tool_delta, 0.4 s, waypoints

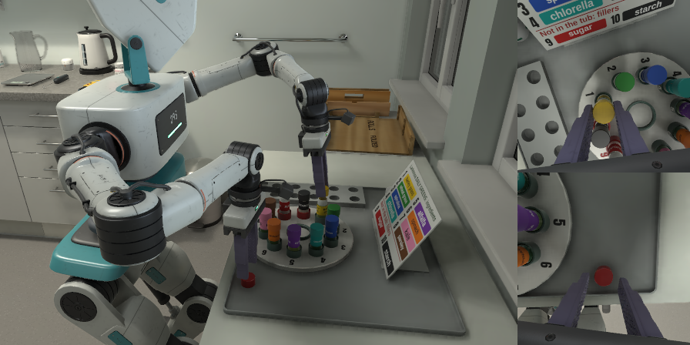R -34 586 729, 0 100 0, -32 0 -95, 46. L 160 522 960, 13 99 -5, -31 -1 -95, 32. Base. Camera 642, -1 44 90, 100 1 0

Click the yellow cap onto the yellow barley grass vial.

L498499519500500500468 B500500500
